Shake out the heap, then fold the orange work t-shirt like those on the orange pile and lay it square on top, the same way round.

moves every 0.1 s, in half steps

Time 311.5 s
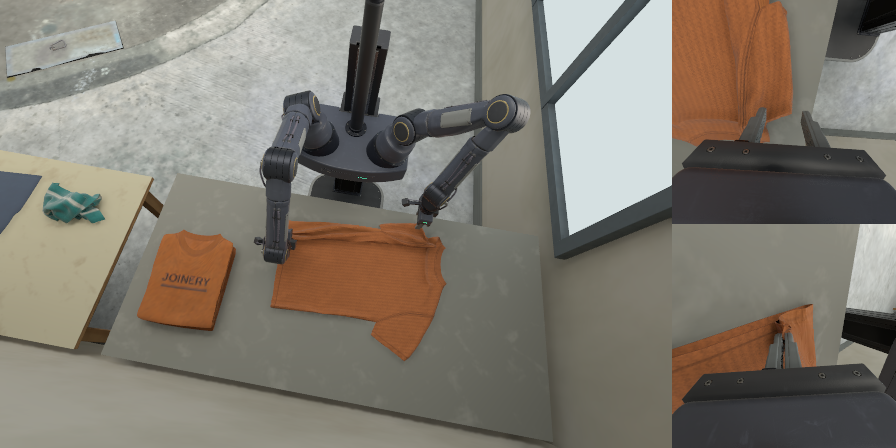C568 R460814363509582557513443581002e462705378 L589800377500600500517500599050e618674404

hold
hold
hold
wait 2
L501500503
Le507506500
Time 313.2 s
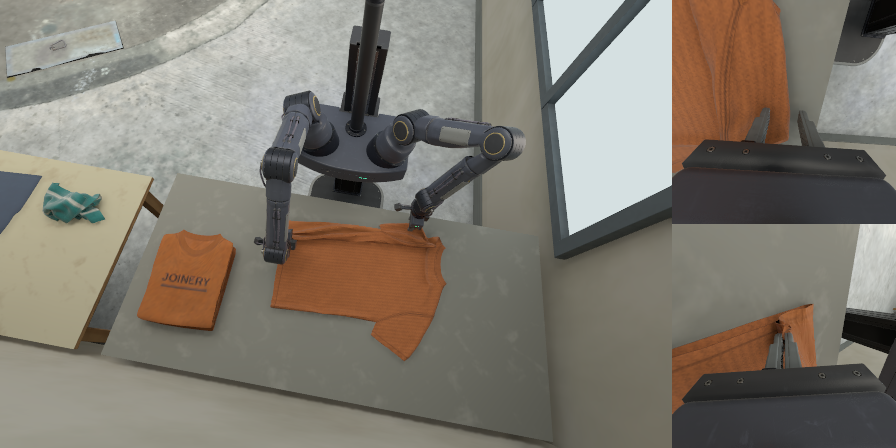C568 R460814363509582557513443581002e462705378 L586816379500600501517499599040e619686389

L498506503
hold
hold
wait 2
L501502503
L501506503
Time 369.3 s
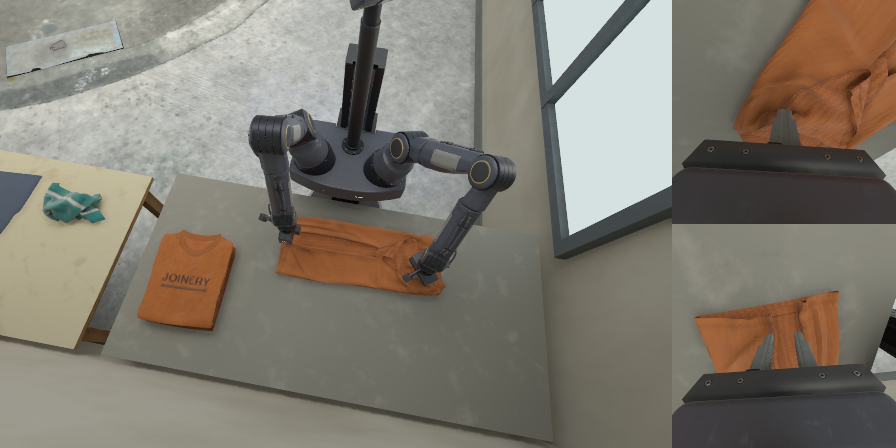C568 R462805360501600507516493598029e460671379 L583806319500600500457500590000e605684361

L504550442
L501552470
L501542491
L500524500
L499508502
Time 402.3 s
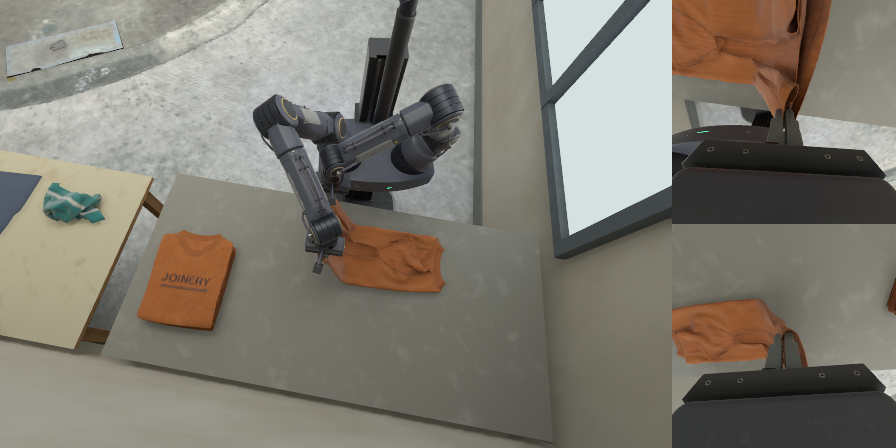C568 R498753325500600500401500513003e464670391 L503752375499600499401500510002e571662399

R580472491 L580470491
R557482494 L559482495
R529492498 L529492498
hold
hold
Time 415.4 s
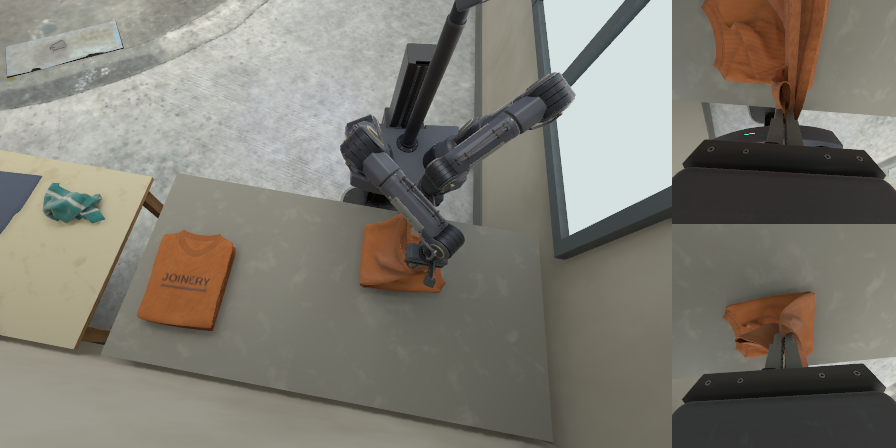C568 R565748316491600501401490512003e519674372 L569750367491600501401491513002e634655402

R510510503 L509512501
R520522505 L521528501
R532536509501500503500 L533544499501500503500
R539544509 L540556496500500504500
R542548511500500504500 L544562493500500504500
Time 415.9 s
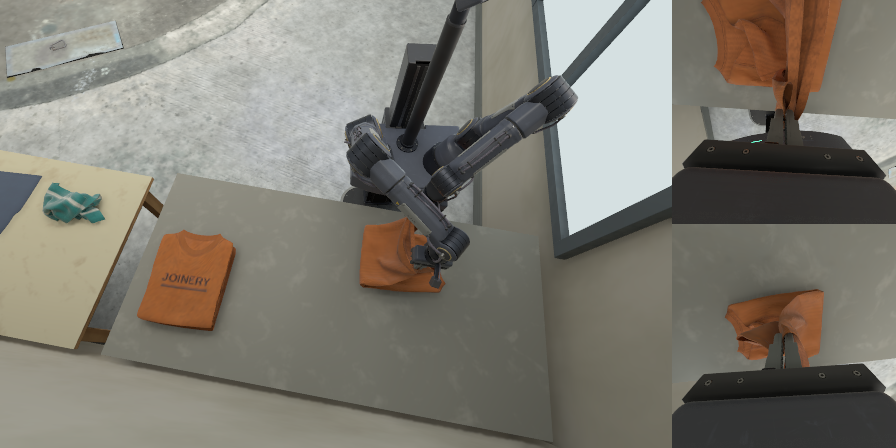C568 R572756317489599502401489512003e523676369 L576760366489599502401489512002e636656400

R542548511 L544564496
R541546513500500504500 L541562497501500503500
R540546512 L541564497500500504500
R538544514501500503500 L540562496500500504500
R537542512500502504500 L541564497501500505500
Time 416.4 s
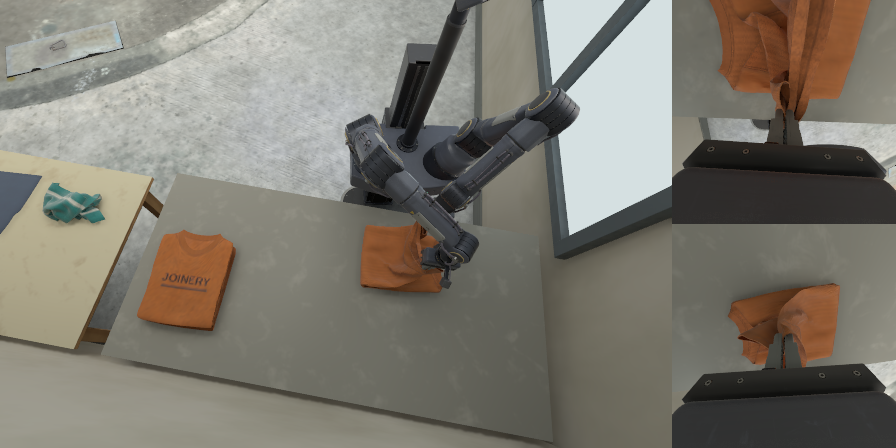C568 R582768320486599502402485512003e532682364 L587777364485599502402485512002e637659393

R534538513500500504500 L538562495501500505500
R536538514501500505500 L539566497501500505500
R536538514501500505500 L537564496500500504500
R533542515500500504500 L539564497500500504500
R533544515500500504500 L540564496500500504500
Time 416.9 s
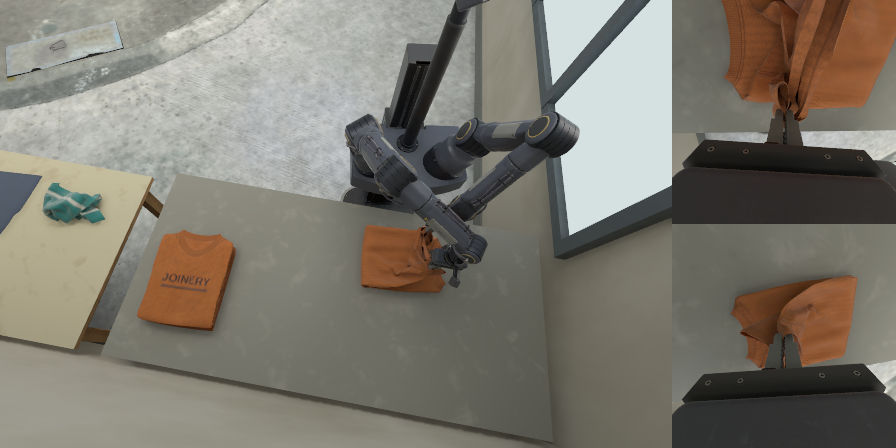C568 R591779323481598503403481513003e542688361 L597794363481598503403481512002e639666381

R532546512501500505500 L540562496500500504500
R532550512501500505500 L541562494500500504500
R531552511500500504500 L540558496500500504500
R524542510500500504500 L533546496500500504500
R517528507 L522532499
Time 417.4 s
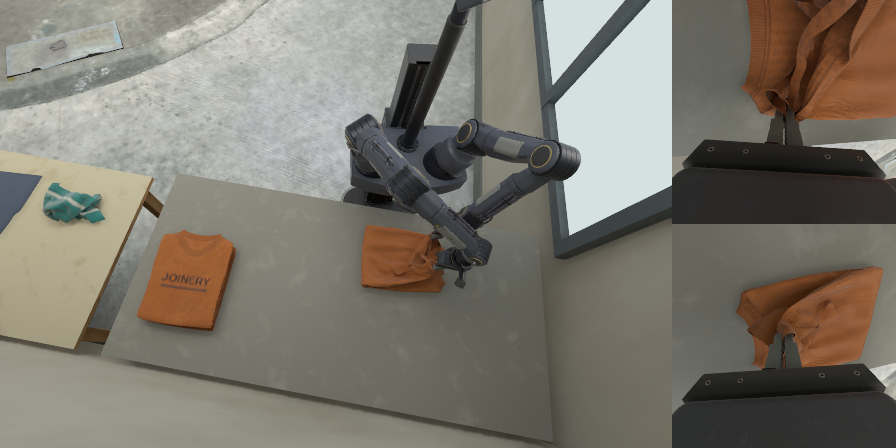C568 R599791326476597504404476513003e552697359 L607809361477597503404477512002e645677370

R508514507 L512516500
L502504501500500500500
hold
hold
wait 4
R500510500 L501500503
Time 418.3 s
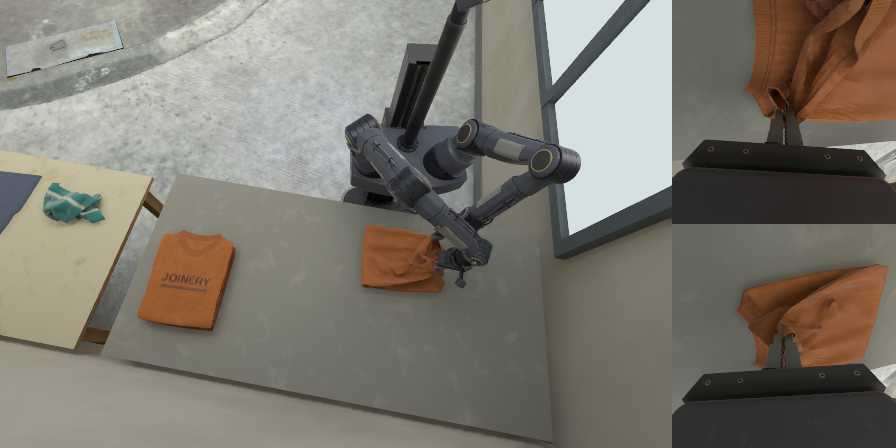C568 R600792326477597504404476512003e554698359 L608810361477597504404477512002e646679368

R503524499 L502500504501500503500
R505538496 L504500505
R506540490 L505498503
R507538481501500503500 L505498503
R507530472 L505498503
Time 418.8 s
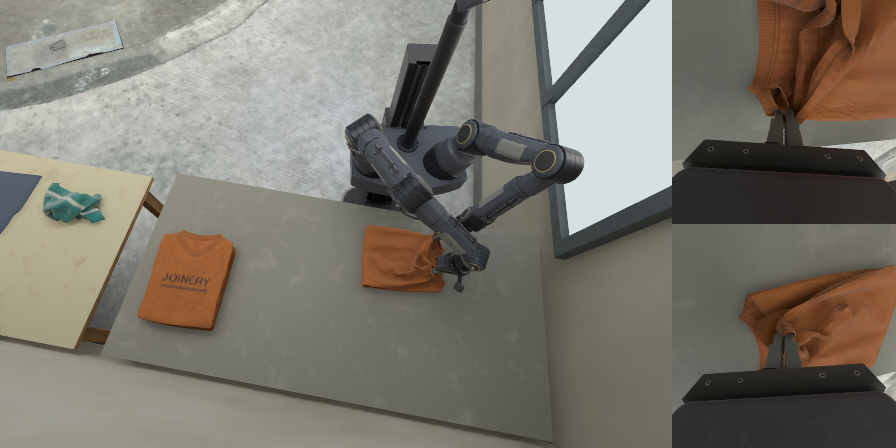C568 R601801323476597504404476513003e557705357 L609810362476597504404475512002e649680369

R508524463500500500500
R508522456 L502500504
R506522455 L502500504
R507522457 L504500505
R505518468 L502498504
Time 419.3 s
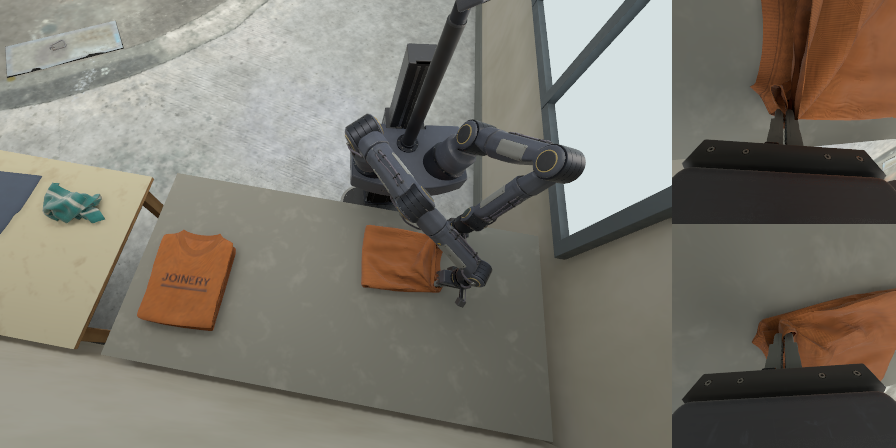C568 R604807313476597505404476512003e563718355 L611810362476597504404475512002e650680369

R503512479
R501506491
R499500497
hold
hold
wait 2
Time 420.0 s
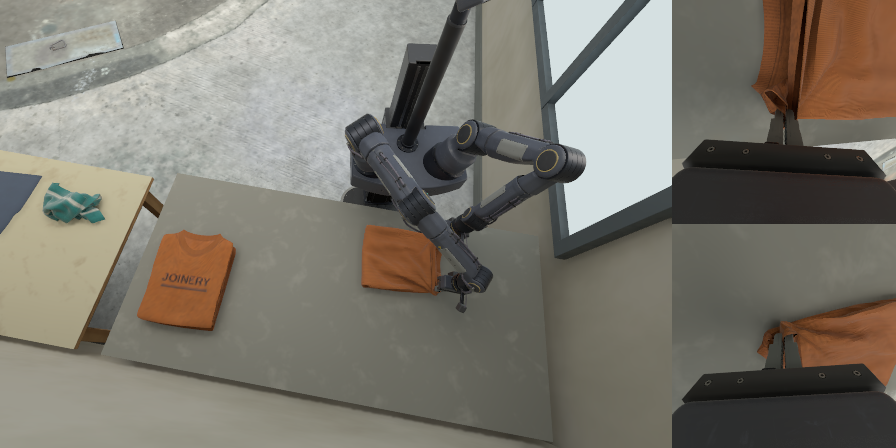C568 R605809309476597504404476512003e565722355 L611810362476597504404475512002e650680369

R499502502499500495500 L498502503500500493500
R499506502496500486500 L498506503498500487500
R496510502496500479500 L495508504496502479500
R498510503495500474500 L498510503495502474500
R500512504494500471500e434482482 L498512503495500469500
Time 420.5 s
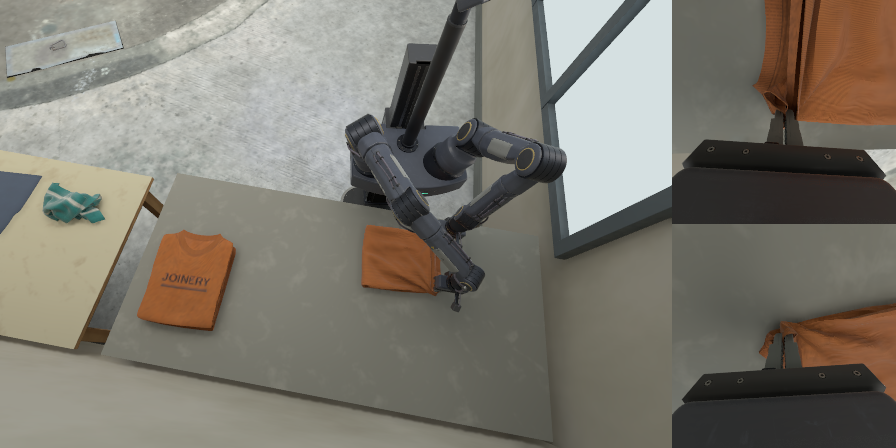C568 R605811309489599502401489513003e557718353 L611812362489599502402488513002e631677368

R500512504494500471500e434490482 L499512502496500472500
R500510504495500476500e450496487 L500508500495500476500
R501506503497500482500e467496492 L502504501496500484500
L501502503498500492500
hold
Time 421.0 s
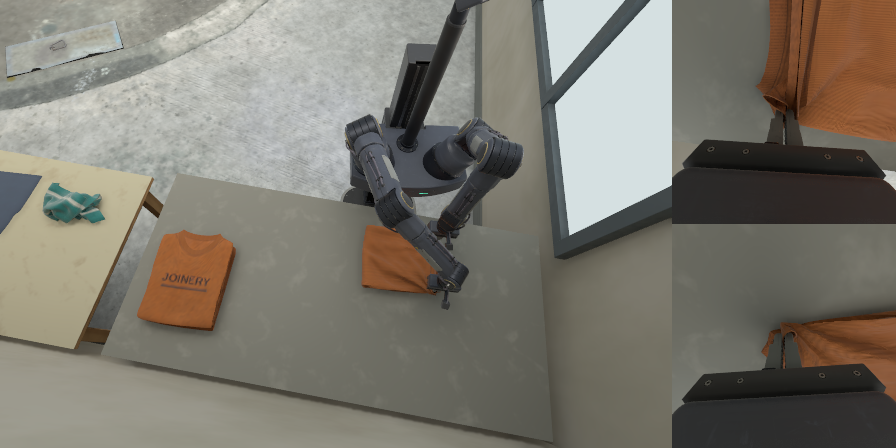C568 R605814310507600498401507513003e546715350 L611814362506600499401506513002e609678371

L501500503501500498500
hold
hold
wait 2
R499500502501500498527 L499500502500500500527
hold
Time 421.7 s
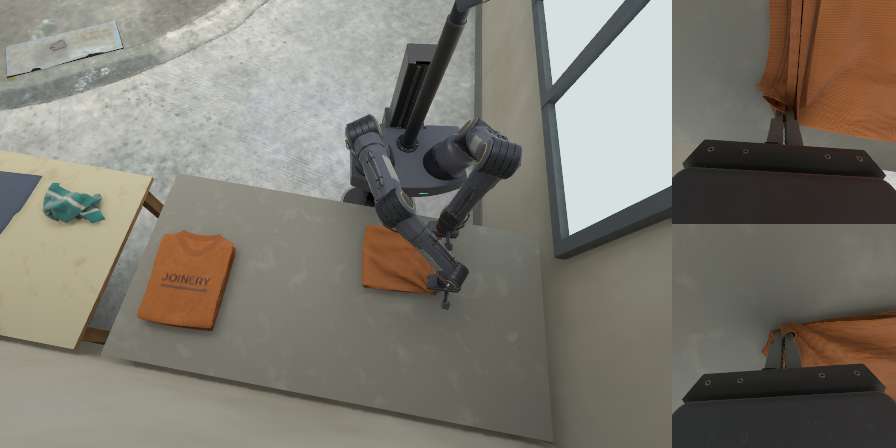C568 R605814310507600499401507513003e546715350 L611814362506600499401506513002e608678371

hold
hold
hold
hold
hold
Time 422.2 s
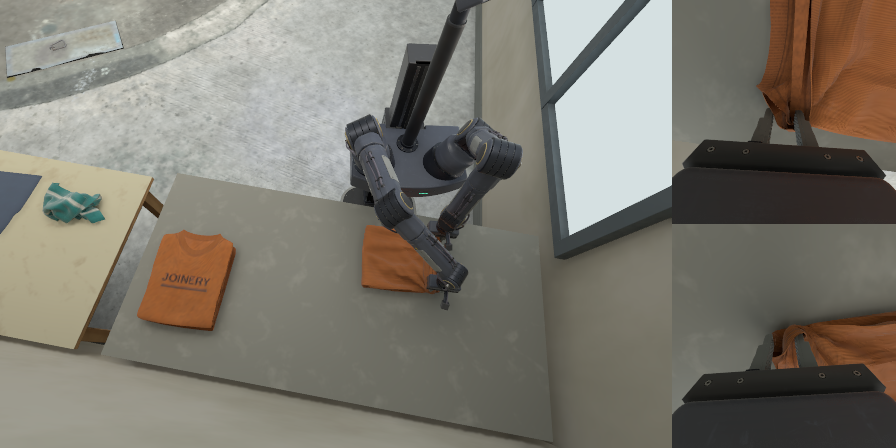C568 R605814310507600499401507513030e546716350 L611814362507600499401507513029e608678371

hold
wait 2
R509500501 L509498501498500499500
R519500500498498499500 L520500498
R529502498 L530502497
R534502497 L535502495499500497500
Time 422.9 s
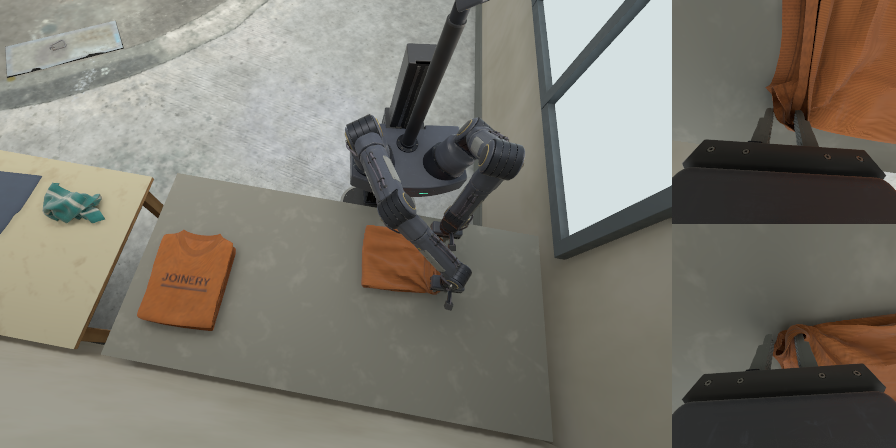C568 R609814309508600499401508512030e548717350 L615815362507600499401507513029e610678370

R541504497 L539502493
R539500497498500499500 L539500493
R533494499 L534494494498500499500
R525484501 L525484496
R515474502500500500500 L517472499500500500500
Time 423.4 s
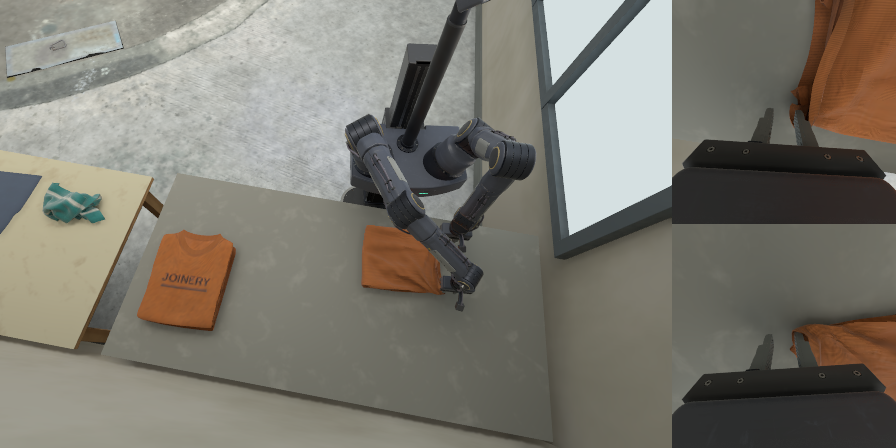C568 R617813309508600498401508512030e556721352 L624813360508600498401509513029e616677369

R511464502501500503500 L513464498501500503500
R508458502 L510460499
R507460504501500503500 L508462498501500503500e555470528
R504468505501500503500 L505468499501500503500e547478523
R505478503 L505476499e535486516
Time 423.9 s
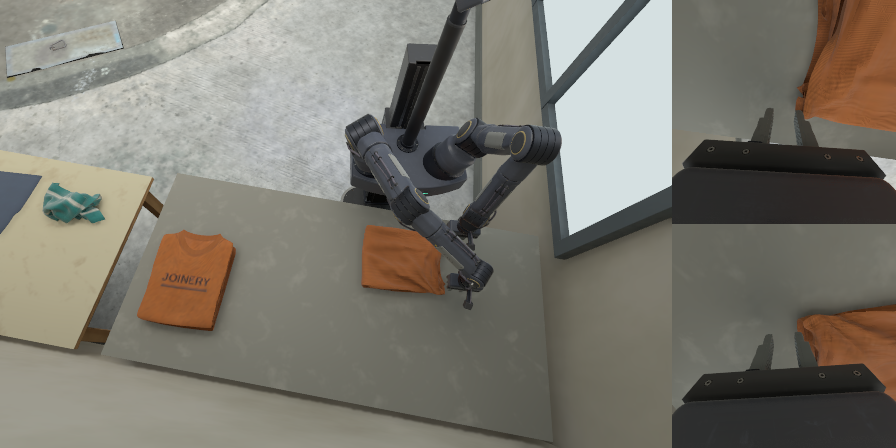C568 R620804309505600499401505512030e558717354 L626804359506600499401506513029e629670376

R501488503
hold
hold
hold
R480498507499500502522 L476498502501500503522
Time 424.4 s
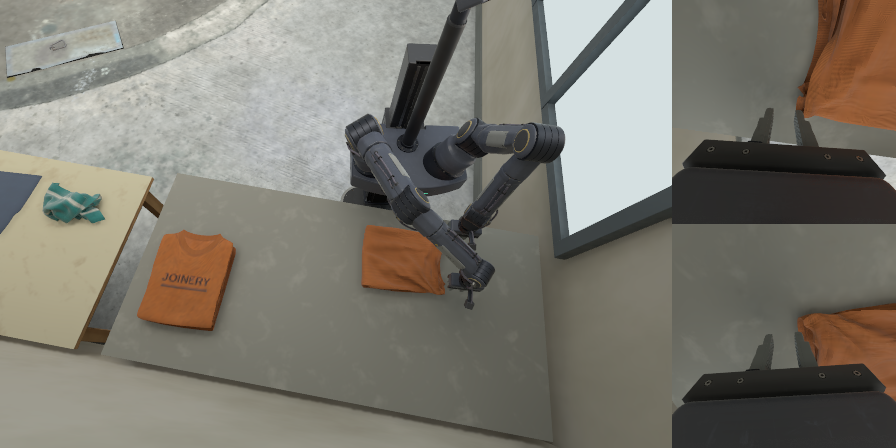C568 R620804309505600499401505512030e558716354 L626803359506600499401506513029e630669377

R460500513500502504500 L452500502501500505500
R439502517500502507500 L432502501500500507500
R435504520502502508500 L427504501501500510500
R440506518501502510500 L433508500501500510500
R453514516502500508500 L447516499501500510500
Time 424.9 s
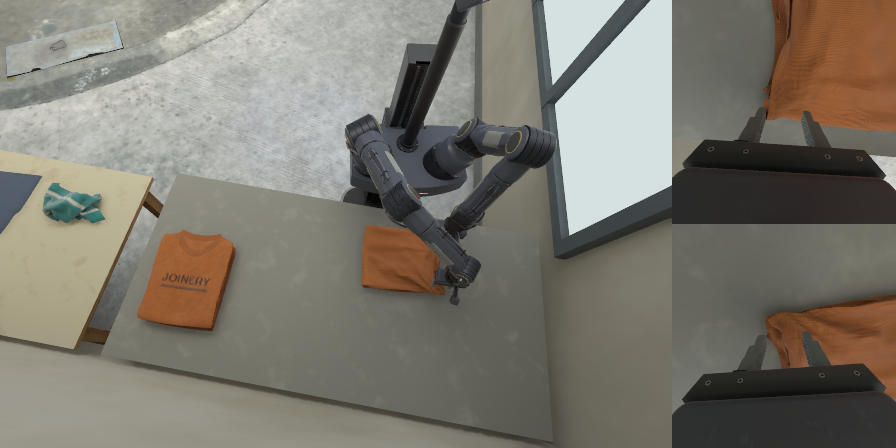C568 R605805313498600499401498514052e550710353 L610805359498600500401498513051e626670375

R466538515501500505500 L462538498
R479556508 L478556498
R490554506 L488554500
R498536503 L497536501
R498516503 L501518503
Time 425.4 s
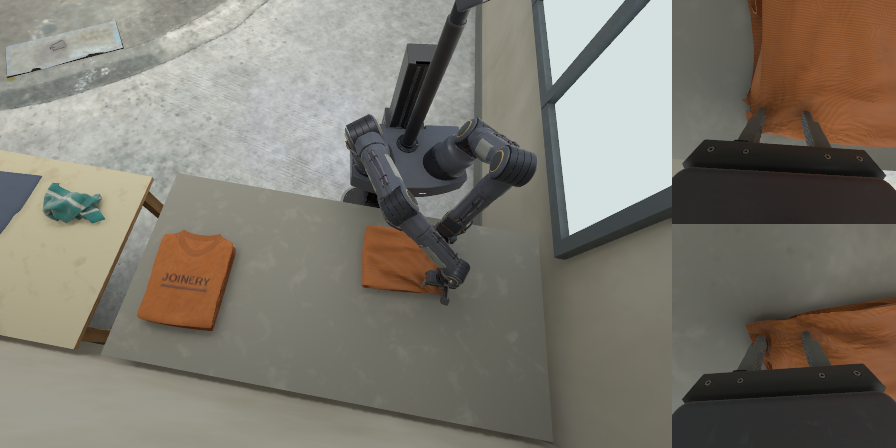C568 R602816314497600500401497514052e549714351 L606816358496600500401496513051e618680366

hold
R499500502
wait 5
R499502502 L499502502
hold
R499504502 L499502502
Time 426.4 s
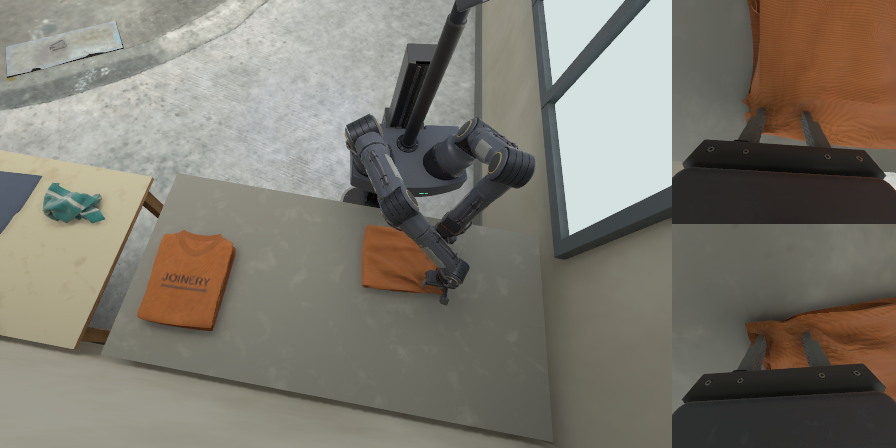C568 R602817314497600500401497514052e550715351 L606817358496600500401496513051e617681366

R499504502 L499502502
hold
R499504502500500500490 L499502502500500500490
L499504502500500500490
L499504502500500500490
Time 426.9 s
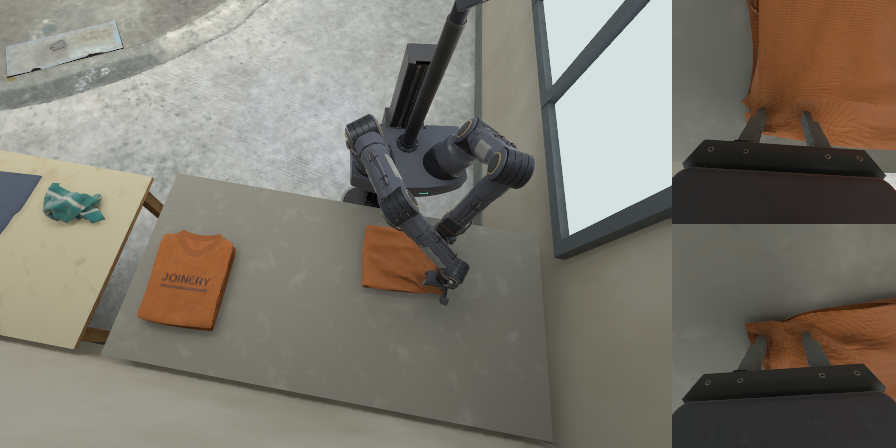C568 R602817314497600500401497514051e550715351 L606817358496600500401496513051e617681365

R499504502
hold
hold
R499506502500500500490 L499502502500500500490
R499506502500500500490 L499504502500500500490
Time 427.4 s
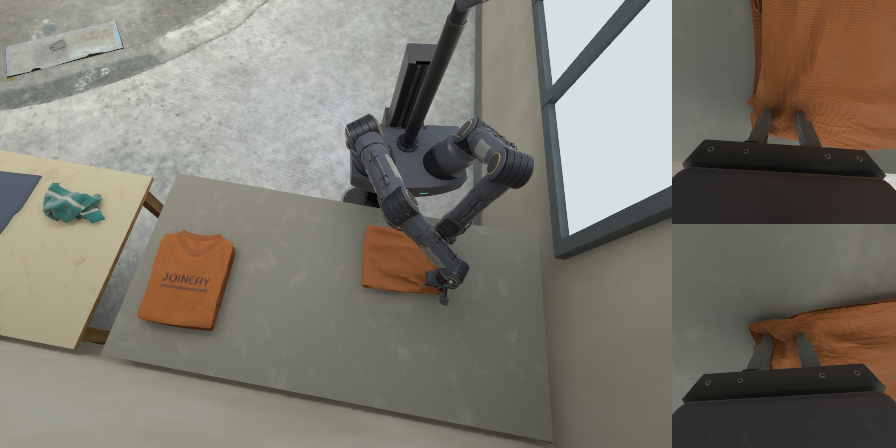C568 R602817314497600500401497514033e550715351 L606817358497600500401497513032e617681365

R498504503
hold
R496504502502500501490 L499502502500500500490
R498506503502500501490 L499502502500500500490
R499506502 L499504502499500502490
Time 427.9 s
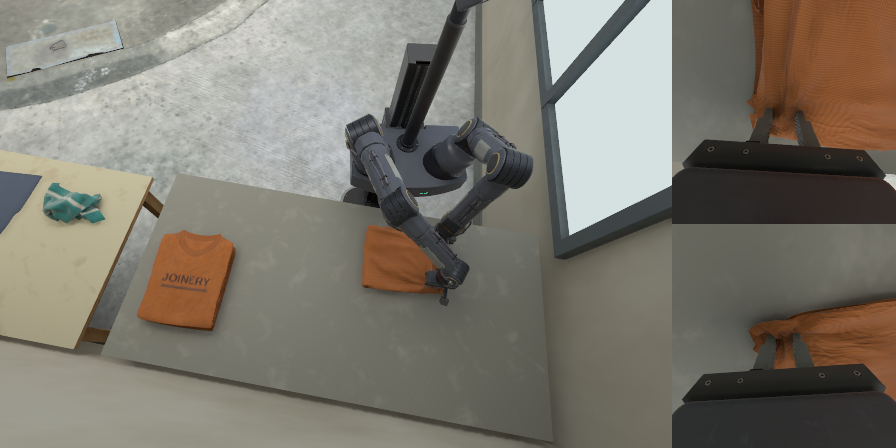C568 R602817314497600500401497514024e550715351 L606817358497600500401497513025e616681365

hold
R498504503500500500490 L499502502500502500492
R498504503500500500490
R498506503500500500493 L496504502502500501492
R499506502500500500493 L496504502502500501492
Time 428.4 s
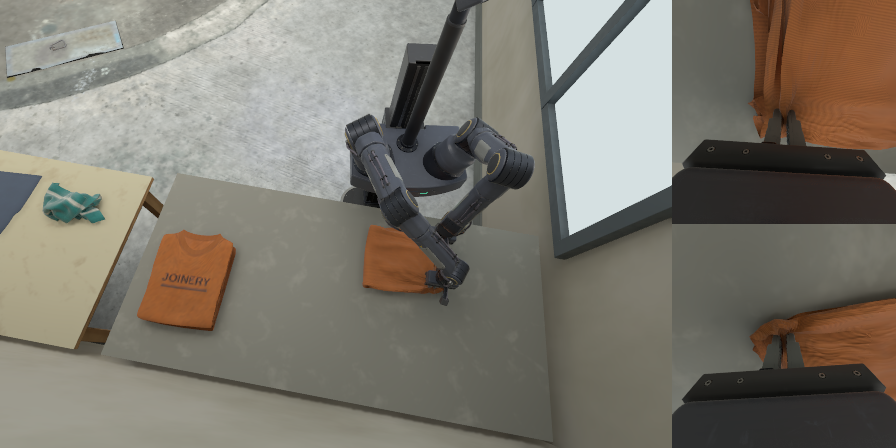C568 R602817314497600500401497514007e550715351 L606818358497600500401497513007e617681365

hold
hold
hold
hold
hold
R498504503
hold
R499506502
hold
hold
hold
hold
R498504503
hold
R499506502
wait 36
L499504502
hold
hold
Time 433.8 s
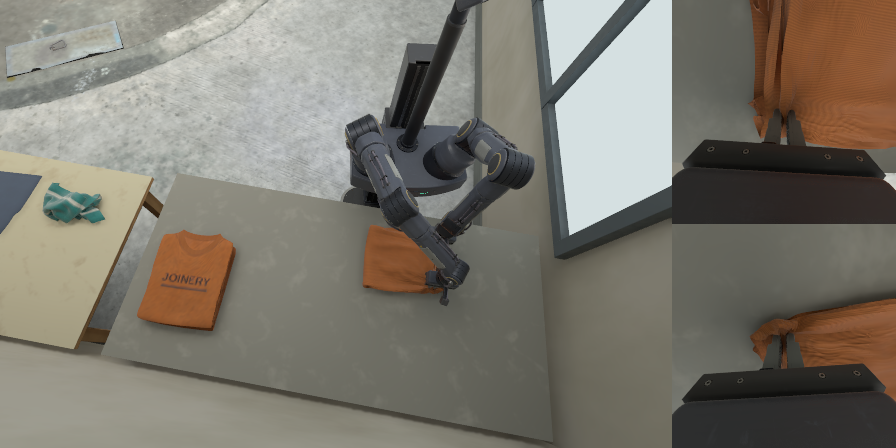C568 R602817314497600500401497514007e550715351 L606818358497600501401497514007e617682365

hold
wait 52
R496494502 L496492502
R495480504 L495478504
R492464505 L493462503
R492452505 L491452504
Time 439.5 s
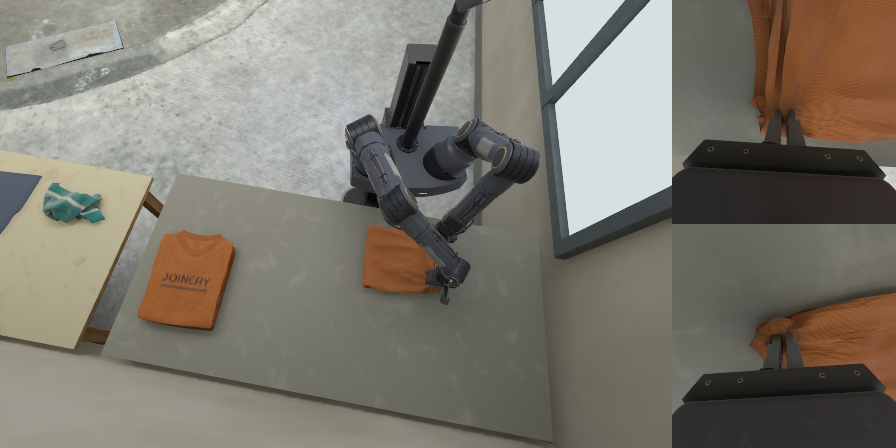C568 R601812315497600500401497514006e548712352 L605812358497600501401496513007e619678368

R491448504 L491446504
R491448504 L491448504
R493458503 L493458503
R495470504 L496470502
R498484503
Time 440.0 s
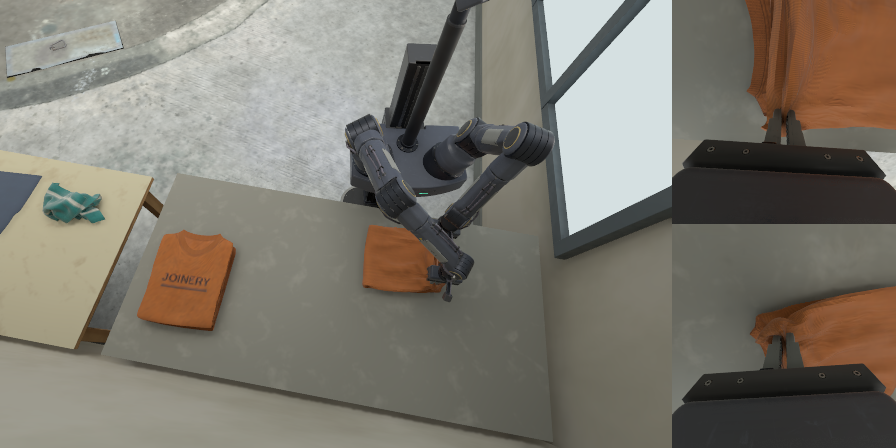C568 R599802315497600500401497514006e545705353 L604802359496600501401496514007e624669376

L499494502
hold
hold
R499500502
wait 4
R499510502 L498510503499500502500
R499520502499500502500 L498522503
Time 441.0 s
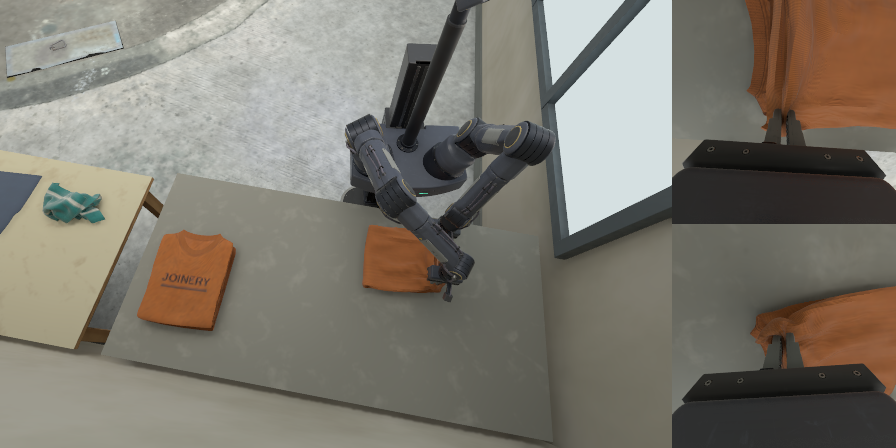C568 R599802315497600500401497514006e545705353 L603802359496600500401496514007e624669376

R497534501501500503500 L499536502
R497540501501500503500 L497542501501500503500
R496546502501500503500 L497546501
R496544502500500504500 L497546501500500504500
R496534502 L499536502
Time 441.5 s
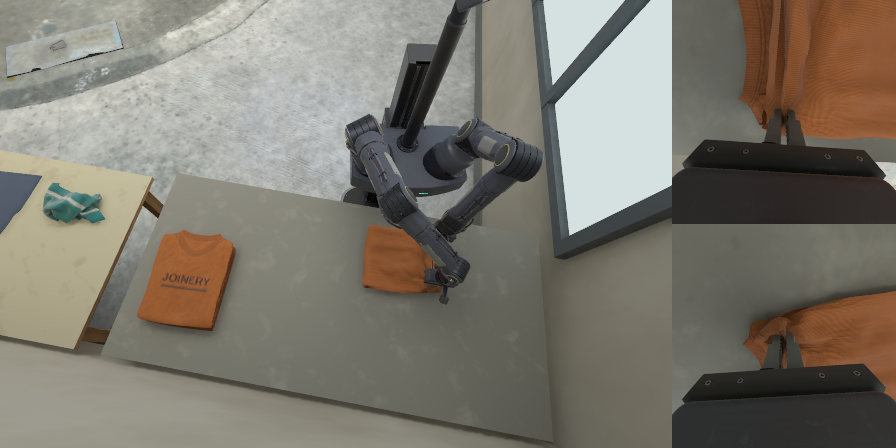C568 R599813315494600501401493514006e548711352 L603813358494600501401494514007e620678368

R499522502 L501524503
R499510502 L498512503
hold
L499500502
R499500502
R499500502500500500540 L501500503500500500540
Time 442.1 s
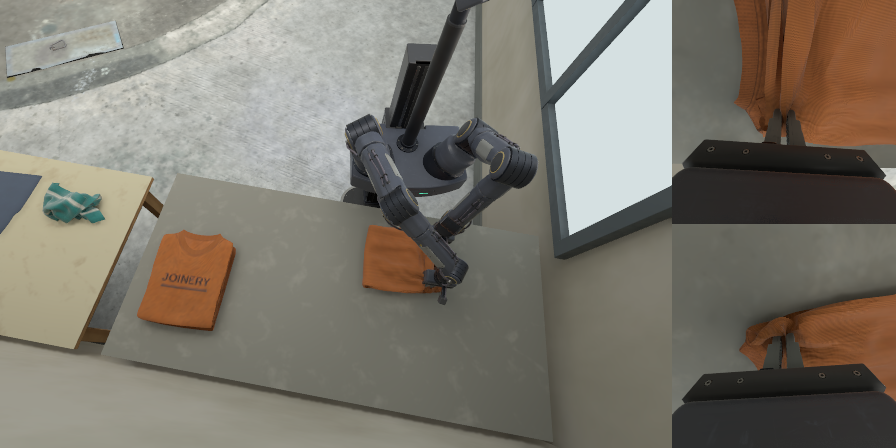C568 R598816315493600501401493514006e549713352 L603816359493600501401493514007e618681366

R504500500500500500540 L504500500500500500540
R510500499500500500540 L512500500500500500540
R517500499500500500540 L517500499502500501540
R520500498500500500540 L522500499502500501540
R522500499500500500531 L522500499
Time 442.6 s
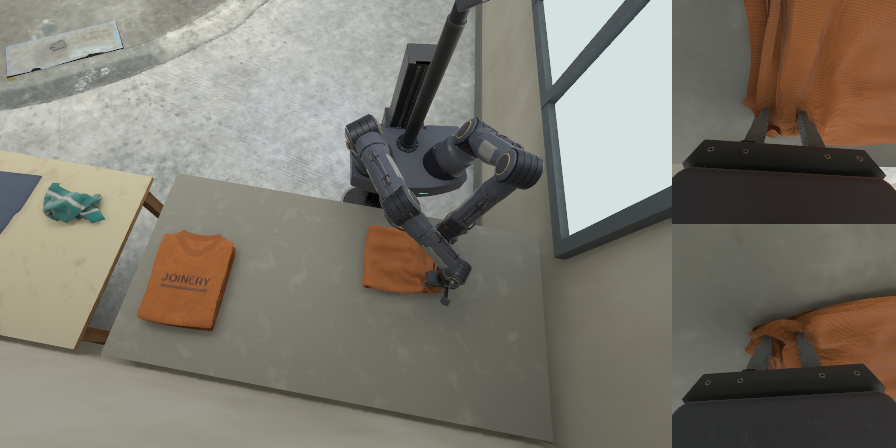C568 R601816314493600501401493514043e552715352 L606816358493600502401493513046e623681365

R522500499 L522500499
R522500499 L523500497
R523498497 L523500497
R524498498 L523500497
R523498497 L523500497
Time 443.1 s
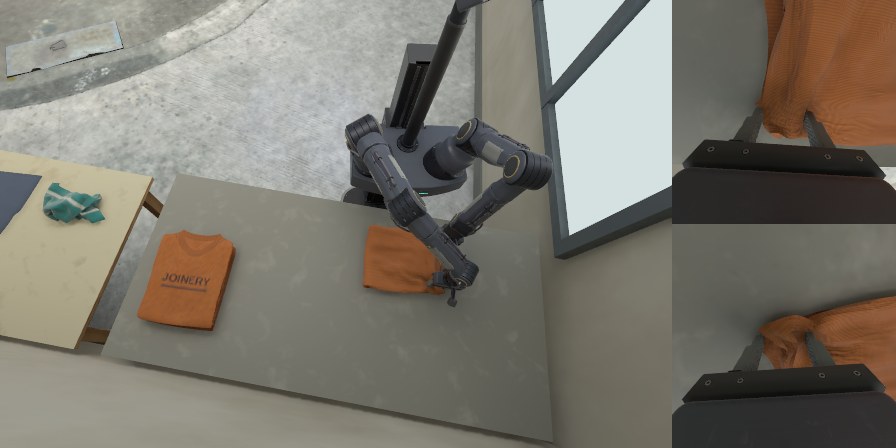C568 R607816314493600501401493514060e557719353 L612817357492600502401492513059e629681364

R517500499 L519498500
R512500500 L512498500
hold
L502500501
hold
hold
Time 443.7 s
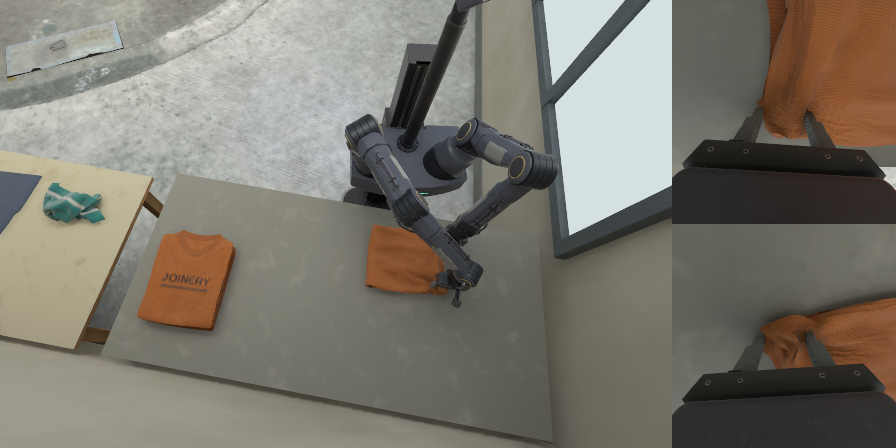C568 R610816313493600501401493514060e559720353 L615817357493600502401492513059e631681364

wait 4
R500500500501500503506 L499500502499500502507
R502502501 L500502500
R503506502501500505500 L502506501500500504500
R501506503500500507500 L502506501500500507500
R501506503500500507500 L502506501500500507500
